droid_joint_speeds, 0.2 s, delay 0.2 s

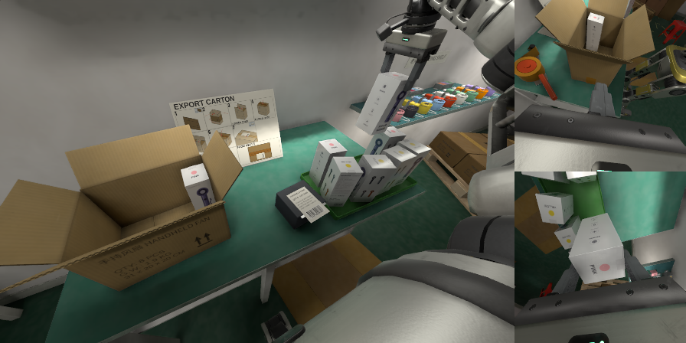R joints 123 62 -109 42 -98 104 -110, 432 -637 361, 0 -19 -98, 100 -8 1, 73. L joints 68 77 -62 71 -42 96 -89, 424 395 275, 4 -82 -58, -100 -5 0, 0. Torso joints 424. Base. Head -26 44. Camera 115 -36 521, 65 -31 -70, -43 -90 0

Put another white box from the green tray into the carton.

[0.20, 0.16, 0.23, 0.89, 0.22, 0.35, 0.79, 0.35, 0.00, 0.01, 0.00, 0.02, 0.00, -0.01, 0.00, 1.00, 0.000, 0.000, 0.000, 0.00, 0.00, 0.00]
